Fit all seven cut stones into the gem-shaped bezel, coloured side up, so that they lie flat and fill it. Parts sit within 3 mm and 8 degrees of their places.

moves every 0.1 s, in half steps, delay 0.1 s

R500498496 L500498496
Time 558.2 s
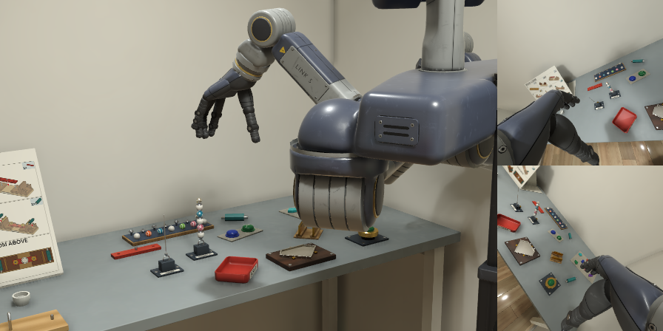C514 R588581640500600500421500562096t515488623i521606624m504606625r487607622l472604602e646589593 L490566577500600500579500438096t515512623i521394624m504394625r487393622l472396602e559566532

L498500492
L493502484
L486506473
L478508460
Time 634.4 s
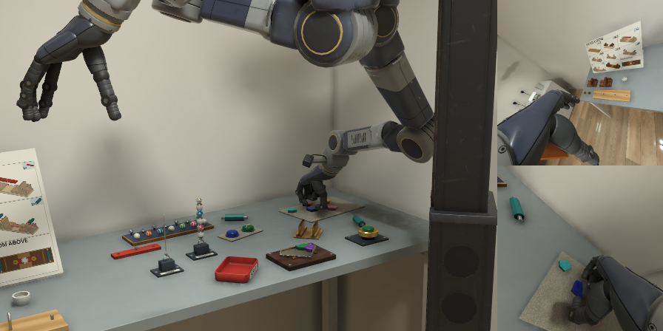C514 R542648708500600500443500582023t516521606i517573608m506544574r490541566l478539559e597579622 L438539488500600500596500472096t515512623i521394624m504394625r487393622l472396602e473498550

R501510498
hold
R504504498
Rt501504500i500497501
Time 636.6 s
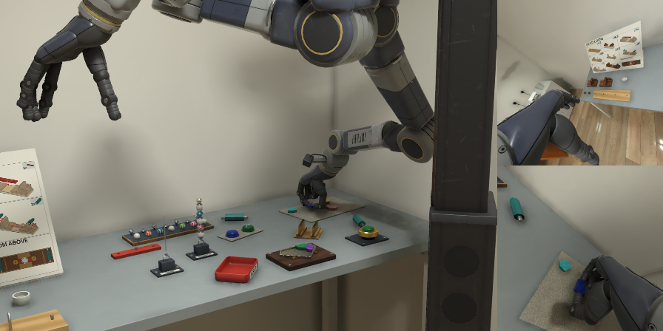C514 R542647708500600500443500582013t518527606i517566608m506544567r490541559l478540554e598579622 L438539488500600500596500472096t515512623i521394624m504394625r487393622l472396602e473498550

R501498498
hold
R503496499
R503488499
R502480497
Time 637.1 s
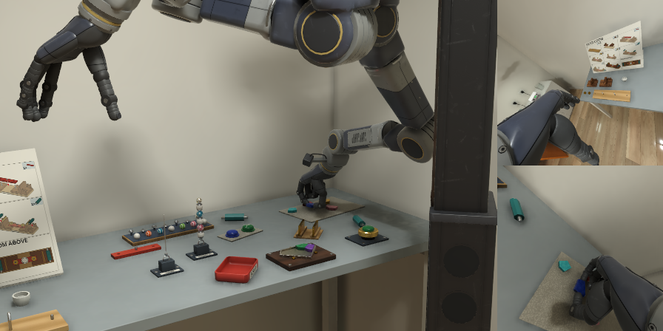C514 R542646708500600500443500582013t518527606i517566608m506544567r490542560l478540554e598579622 L438539488500600500596500472096t515512623i521394624m504394625r487393622l472396602e473498550

R499470490500492500500
R496464483500484500500
R495460471500478500500
R492460460499472502500
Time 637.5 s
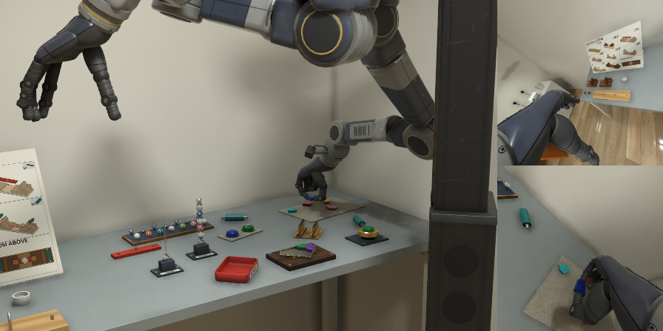C514 R542639705500600500436500577013t518527606i517566608m506544567r490542560l478540554e601578622 L438539488500600500596500472096t515512623i521394624m504394625r487393622l472396602e473498550

R488462450499466502500
R487466445500464500500
R486472442500462500500
R486478442498462499500t500502500m500500501
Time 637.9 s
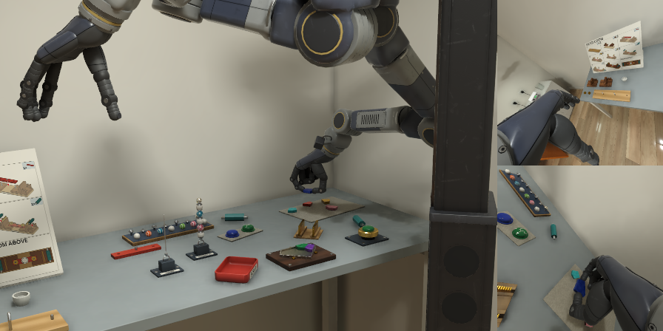C514 R539632694500600501419500558013t518527606i517566608m506544567r490542560l478540554e609572621 L438539488500600500596500472096t515512623i521394624m504394625r487393622l472396602e473498550

R486482442497462501500i501496499m500501500r500500499
R487484445499462502500i501496498m500500499l500500499
R487486445500462500500t500502499
R487490445500462500500i500497499m500500499
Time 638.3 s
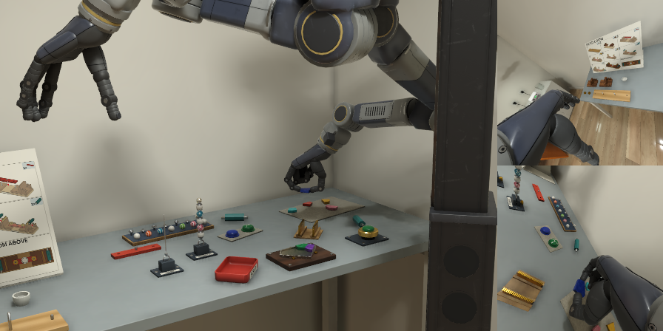C514 R536628682500600500405500532014t518526607i518566608m506544567r490542559l478540554e614567622 L438539488500600500596500472096t515512623i521394624m504394625r487393622l472396602e473498550

R487492445499462502500t500501499l501500500
R487494445499462502500m500500501r500500501l501500501
R487496445498462499500
R489498446498462499500m500500502
